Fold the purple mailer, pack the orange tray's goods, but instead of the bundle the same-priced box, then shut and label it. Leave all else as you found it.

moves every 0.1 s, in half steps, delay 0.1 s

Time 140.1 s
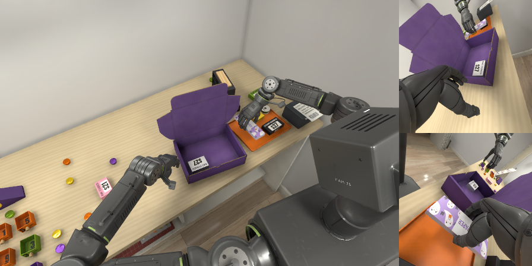C552 R553698417500600500417500444046t513510605i518568605m503568605r490568602l477564592e626646384 L472684350500600500461500408060t512497605i517425605m503425605r490424602l477423591e437630260

hold
R506490484500504500500e517492496
R509478470500512500500t499522496e535486495
R505462445500522500500e557476490
R490452425500528500500
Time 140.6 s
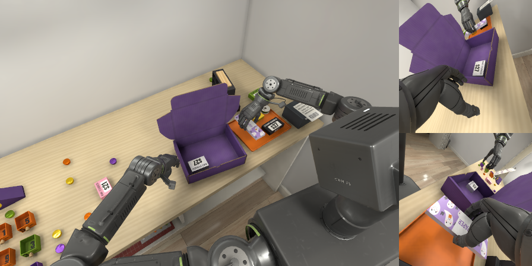C552 R553697416500600500416500446046t513510605i518568605m503568605r490568602l477564592e628645384 L472684350500600500461500408060t512497605i517425605m503425605r490424602l477423591e437630260

R452456417500526500500
R412468421498520501500
R376484432498514501500e429494519
R360496444498510501500e404498521
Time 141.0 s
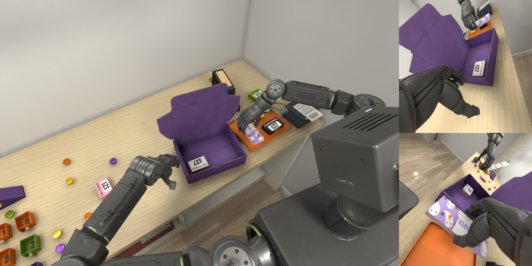C552 R548691405500600501409501458046t512510604i518568605m503569605r490568602l477564592e633642383 L472684350500600500461500408060t512497605i517425605m503425605r490424602l477423591e437630260

R366512453e395502517
R383532461501506502500
R421562472501504502500
R456586483
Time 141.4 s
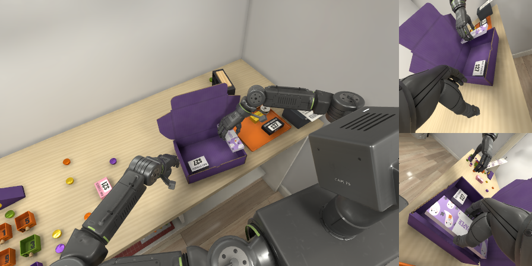C552 R527692397501600500407501462046t512510604i518568605m503569605r490568602l477564592e618642386 L472684350500600500461500408060t512497605i517425605m503425605r490424602l477423591e437630260

R483594492
R496588498
R502572499
R502554499t500517497i500491499m501495499r500497499
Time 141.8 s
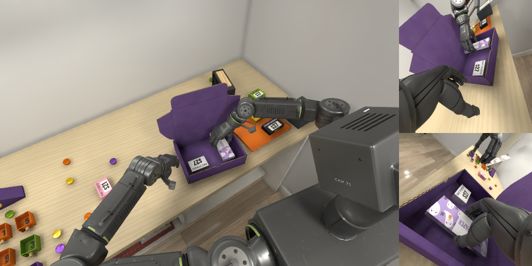C552 R521706395500600499407500464046t512510604i518568605m503569605r490569602l477564592e612649385 L472684350500600500461500408060t512497605i517425605m503425605r490424602l477423591e437630260

R503534498t500506500i500497500m500498500r500499500
Rt500499500i500501500m500501500r500501500l500501500
Rt500499500i500502500m500502500r500502500l500502500
Rt500499500i500502500m500502500r500502500l500503500
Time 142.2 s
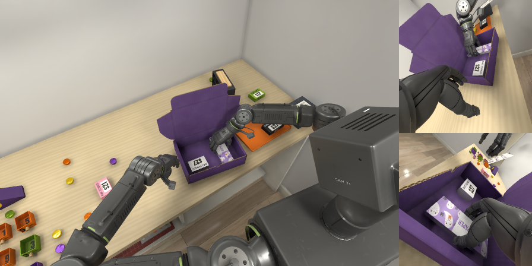C552 R521713395500600500407500463048t512508605i518569605m503569606r490569602l477564592e611653384 L472684350500600500461500408060t512497605i517425605m503425605r490424602l477423591e437630260

Rt500498500i500502500m500503500r500503500l500503500
Rt500494500i500505500m500505500r500505500l500507500
Rt500495500r500505500l500510499
Rt500497500
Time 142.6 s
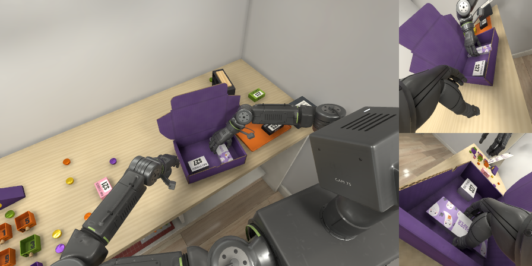C552 R521713395500600500407500464054t512505605i518572605m503573605r490573602l477569592e611653384 L472684350500600500461500408060t512497605i517425605m503425605r490424602l477423591e437630260

Rl500505499
Rl500502500
Rt500501500
R502496499
R502482499
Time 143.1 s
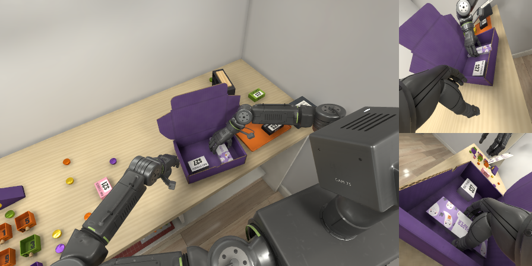C552 R521713395500600500407500464060t512503605i518575605m503575605r490576602l477578591e611653384 L472684350500600500461500408060t512497605i517425605m503425605r490424602l477423591e437630260

R502460499e504474507
R502428499
R504404500
R513394501500508500500 L502498499
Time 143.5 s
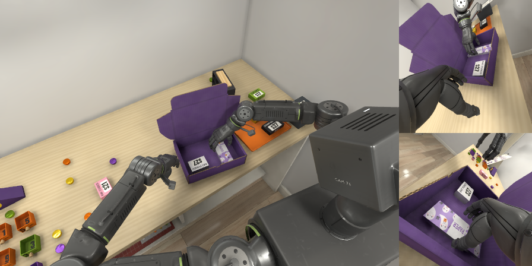C552 R521706395500600500407500464059t512503605i518575605m503575605r490576602l477577591e611650384 L472684350500600500461500408060t512497605i517425605m503425605r490424602l477423591e437630260

R527398504500518500500
R541424509500538500500
R555454515500558500500e573456499
R566478517498570501500e583462492
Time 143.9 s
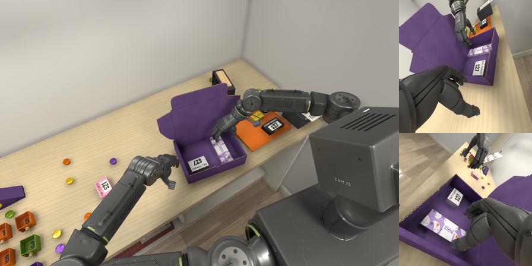C552 R525692396500600501403500475059t512503605i518575605m503575605r490576602l477577591e617642386 L472684350500600500461500408060t512497605i517425605m503425605r490424602l477423591e437630260

R569490520498576501500
R573494518498578501500
R574496519498578501500
R572496520498580501500
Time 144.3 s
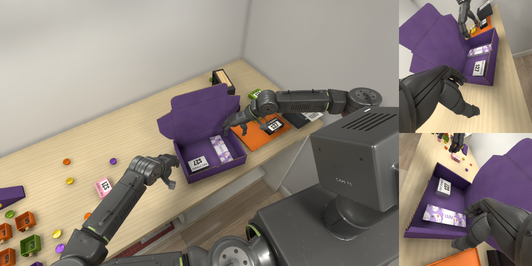C552 R535690400500600500401500516059t512503605i518575605m503575605r490576602l477577591e630637384 L472684350500600500461500408060t512497605i517425605m503425605r490424602l477423591e437630260

R571496521500580500500
R567498524500580500500
R565498527500580500500
R562498530500580500500
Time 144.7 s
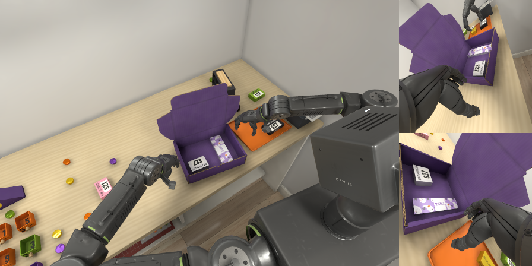C552 R546690403500600500417500556059t512503605i518575605m503575605r490576602l477577591e639636381 L472684350500600500461500408060t512497605i517425605m503425605r490424602l477423591e437630260

R559500536500576500500t500502500i500497500m500497500r500498500l500498501e515504493
R561502547500566500500t500505500i500496500m500495500r500495500l500496501e515500493
R564504563500550500500t500502500i500499500m500499500l500496501e516496492
R566506596500524500500t501509500i500495500m500498500
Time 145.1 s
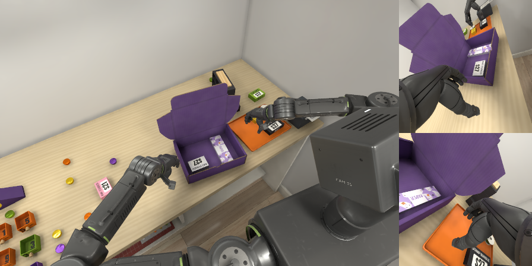C552 R555690409499600500445500584054t512506605i518572605m503572605r490573602l477574592e643637379 L472684350500600500461500408060t512497605i517425605m503425605r490424602l477423591e437630260

R566510626500498500500t500501500i500499500
R555510643500482500500t500508500i500495500m500496500
R545510642502478499500t500498500i500501500m500499500
R532508617503482501500
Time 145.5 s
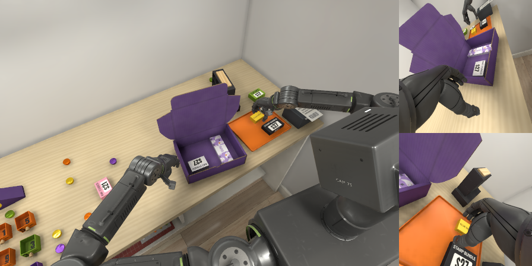C552 R565692428500600499446501584045t513511605i518569605m503570605r490571602l477573592e646636378 L472684350500600500461500408060t512497605i517425605m503425605r490424602l477423591e437630260

R522506586503486501500
R512502549
hold
R503498508503498501500
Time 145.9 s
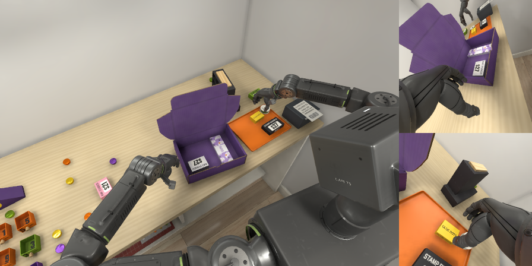C552 R568693442500600499440501580050t513508605i518571605m503570605r490571602l477573592e643637380 L472684351500600500461500408060t512497605i517425605m503425605r490424602l477423591e437630260

hold
hold
hold
R501510497
R499524498
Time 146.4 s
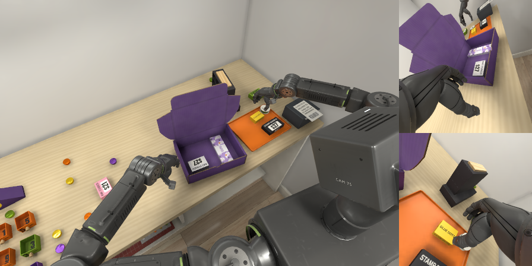C552 R568693443500600500440500580050t513508605i518571605m503570605r490571602l477573592e643637380 L472684350500600500461500408060t512497605i517425605m503425605r490424602l477423591e437630260

R497546499
R496562500e482522505
R497568499e482524505
R498562501e482520505
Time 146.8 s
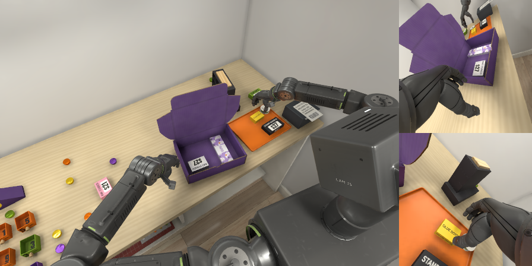C552 R568698443500600500440500580050t513508605i518571605m503570605r490571602l477573592e642640380 L472684350500600500461500408060t512497605i517425605m503425605r490424602l477423591e437630260

R499554498
R499546498
R501542497
R502536499
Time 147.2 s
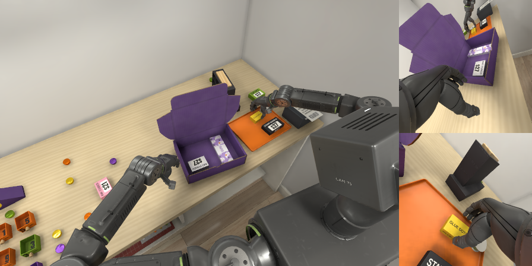C552 R567708443500600500440500580050t513508605i518571605m503570605r490571602l477573592e639643381 L472684350500600500461500408060t512497605i517425605m503425605r490424602l477423591e437630260

R502526499
hold
hold
Rt500502500i500497500m500497500r500497500l500498500
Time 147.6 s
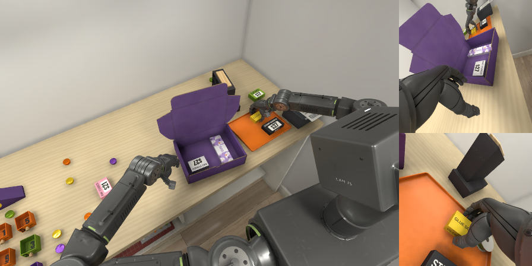C552 R567713443500600500440500580050t513508605i518571605m503570605r490571602l477573592e638645381 L472684351500600500461500408060t512497605i517425605m503425605r490424602l477423591e437630260

Rt500508500i500491500m500491500r500492500l500493500
Rt500512500i500488500m500489500r500488500l500490500
Rt500504500i500498500m500499500r500494500l500494499
Rt500510498i500497499m500499499r500496500l500496500
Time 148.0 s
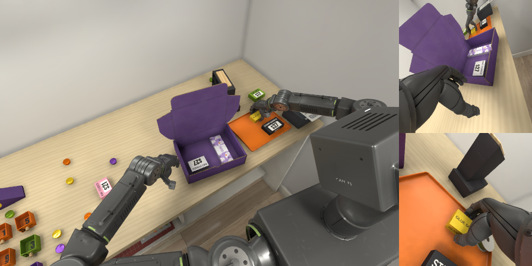C552 R567713443500600500440500580037t513514605i518563605m503563606r490564602l477566592e638645381 L472684350500600500461500408060t512497605i517425605m503425605r490424602l477423591e437630260

Rt501519495i499493498m500497498r500498499
Rt501521495i499490498m500495498r500497499
Rt500521495i500488498m500493499r500496499l500498500
R501496497i500487498r500497499l500497500
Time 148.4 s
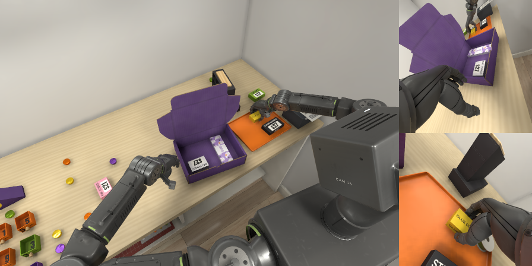C552 R567713443500600500440500580035t514516604i517564605m503564605r489563602l477562592e638645381 L472684350500600500461500408060t512497605i517425605m503425605r490424602l477423591e437630260

R501484497t500520495
R501468497
R501444497
R501426497
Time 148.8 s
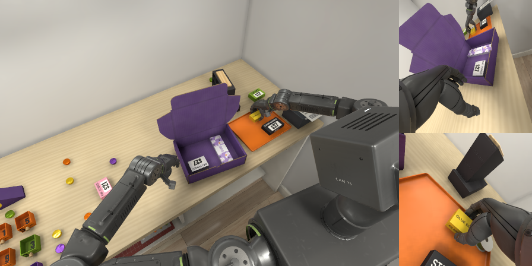C552 R567711443500600500440500580034t514516604i518563605m503563605r489562602l477559592e639645380 L472684351500600500461500408060t512497605i517425605m503425605r490424602l477423591e437630260

R501424497
R503434498
R502458499
R501478497
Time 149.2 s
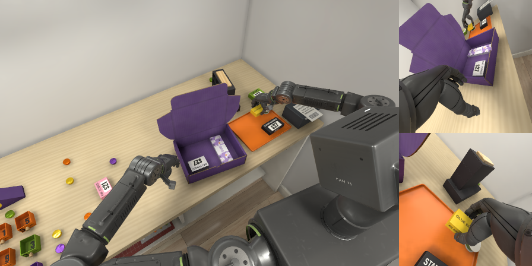C552 R568700443500600501440499580034t514516604i518563605m503563605r489562602l477559592e641640380 L472684350500600500461500408060t512497605i517425605m503425605r490424602l477423591e437630260

hold
Rt499520495m501494498
hold
R502498499
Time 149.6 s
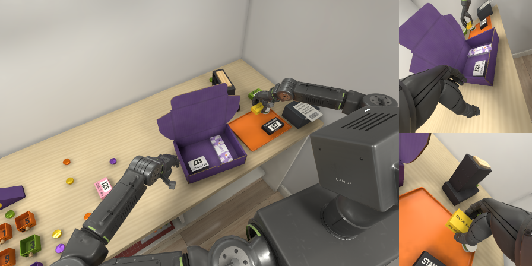C552 R567698443500600500440500580034t513516604i518563605m503563605r489562602l477559592e641639380 L472684351500600500461500408060t512497605i517425605m503425605r490424602l477423591e437630260

R501496490
R497492476500504500500
R492486450500508500500
R486480419500514500500e521488492
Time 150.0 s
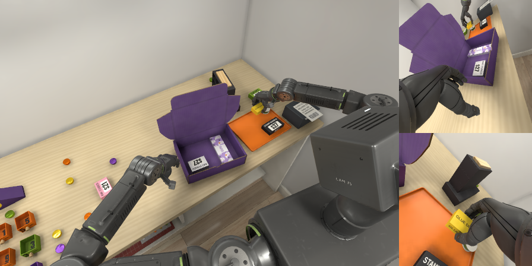C552 R567698442500600500440500580034t513516604i518563605m503563605r489563602l477559592e642639380 L472684351500600500461500408060t512497605i517425605m503425605r490424602l477423591e437630260

R478474388499518498500e522488490
R468468364499522498500e517484494
R451468356499524498500
R428468361498524501500
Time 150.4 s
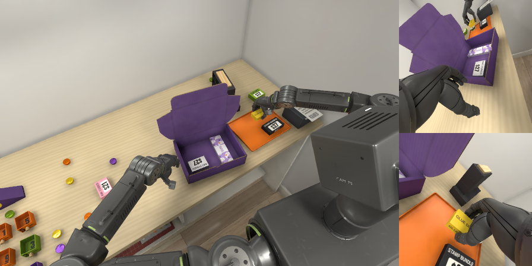C552 R564694427500600500447500585034t513516604i518563605m503563605r489563602l477559592e646637378 L472684350500600500461500408060t512497605i517425605m503425605r490424602l477423591e437630260

R404476379498520501500
R381482403e388482543
R365490425497508499500e358460545
R356494445e338440539
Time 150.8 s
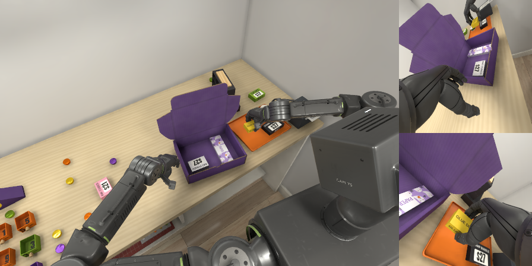C552 R551690408500600500457500590034t513516604i518563605m503563605r489563602l477559592e637637382 L472684350500600500461500408060t512497605i517425605m503425605r490424602l477423591e437630260

R352498454500504500500e327430522
R353498459502504499500e323430506
R352500461503504501500e324440489
R353498463501504502500e332456474
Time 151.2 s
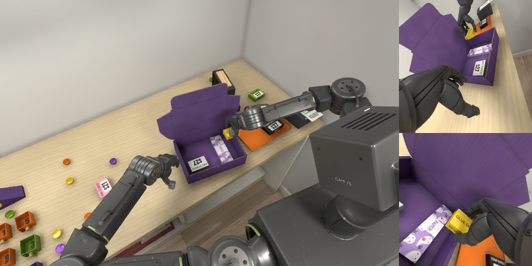C552 R528690400501600499459501591034t513516604i518563605m503563605r489563602l477559592e611627387 L472684351500600500461500408060t512497605i517425605m503425605r490424602l477423591e437630260

R351498464501504502500e342484463
R351496464e349504454
R359506464501504502500e363538449
R373524467e381572448 Le498500501
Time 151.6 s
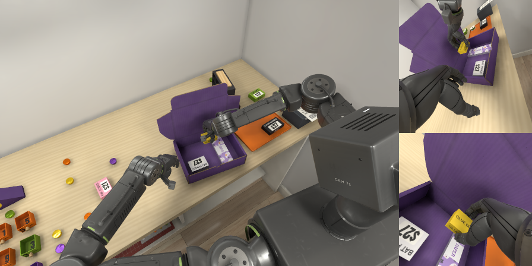C552 R504690395501600500462501592034t513516604i518563605m503563605r489563602l477559592e586622382 L472684350500600500461500408060t512497605i517425605m503425605r490424602l477423591e437630260

R402550472e413600453
R442580483e449616464
R474594493e476614473
R496594498e492602479
